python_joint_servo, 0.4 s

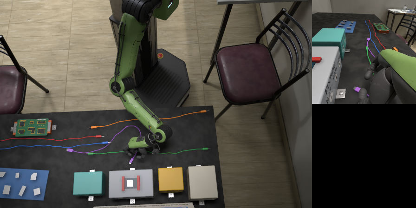R joints 8 43 75 -109 157, 336 -607 49, 13 -49 -86, -96 -29 2, 12, tips 17 28 106, 18 66 108, 7 43 75, -10 40 66. Torso joints 695. Base. Camera 619 -773 1471, -23 29 -93, 81 58 -2
arm.servo_j([0.135, 0.748, 1.314, -1.908, 2.733])
arm.gripper.move(0.012)
arm.move_thumb(0.017, 0.028, 0.106)
arm.move_index(0.018, 0.066, 0.108)
arm.move_middle(0.007, 0.043, 0.075)
arm.move_ring(-0.010, 0.040, 0.066)
torso.move(0.695)
base.move(0.000, 0.000, 0.000)

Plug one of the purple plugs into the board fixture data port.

arm.servo_j([0.164, 0.709, 1.288, -1.978, 2.831])
arm.move_thumb(0.017, 0.027, 0.106)
arm.move_index(0.018, 0.067, 0.108)
base.move(0.000, 0.000, 0.001)
